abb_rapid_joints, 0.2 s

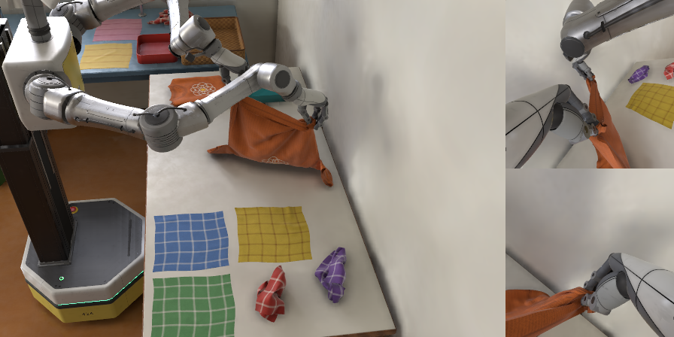R joints 80 52 -59 67 67 -61 29, 881 -321 315, 14 1 -99, 98 10 14, 0, tips 17 40 135, 25 54 136, 6 55 136, -11 51 131. L joints 108 28 -85 98 62 -63 80, 661 -175 341, 15 -6 -99, -89 42 -16, 0, tips 17 -42 135, 26 -53 135, 8 -55 136, -11 -51 131. Torso joints 676. Base. Camera 507 -1561 1288, 11 73 -68, 99 -13 2
T_ROB_R: MoveAbsJ [80.1,52.1,-58.7,67.2,66.6,-60.6,28.5], vmax, fine, tool0;
T_ROB_R: g_MoveTo 0.0;
T_ROB_R: Set_thumb [16.7,39.7,134.6];
T_ROB_R: Set_index [25.3,54.2,135.7];
T_ROB_R: Set_middle [6.5,54.6,136.5];
T_ROB_R: Set_ring [-11.2,51.1,131.3];
T_ROB_L: MoveAbsJ [108.0,27.9,-85.1,97.9,62.1,-63.3,80.2], vmax, fine, tool0;
T_ROB_L: g_MoveTo 0.0;
T_ROB_L: Set_thumb [17.1,-42.2,134.8];
T_ROB_L: Set_index [26.1,-52.9,135.4];
T_ROB_L: Set_middle [8.3,-54.8,135.9];
T_ROB_L: Set_ring [-11.1,-51.3,131.2];
Set_torso [675.7];
Set_base [0.0,0.0,0.0];

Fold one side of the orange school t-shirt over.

T_ROB_R: MoveAbsJ [81.2,51.7,-58.6,67.4,66.0,-61.2,30.0], vmax, fine, tool0;
T_ROB_R: Set_thumb [23.6,87.4,106.7];
T_ROB_R: Set_index [17.8,27.0,120.6];
T_ROB_R: Set_middle [5.0,37.3,126.2];
T_ROB_R: Set_ring [-11.2,51.8,131.3];
T_ROB_L: MoveAbsJ [108.1,31.2,-84.6,99.9,61.9,-62.5,79.0], vmax, fine, tool0;
T_ROB_L: Set_thumb [23.6,-89.5,106.2];
T_ROB_L: Set_index [17.4,-26.4,120.4];
T_ROB_L: Set_middle [4.8,-39.5,127.0];
T_ROB_L: Set_ring [-11.1,-51.2,131.2];
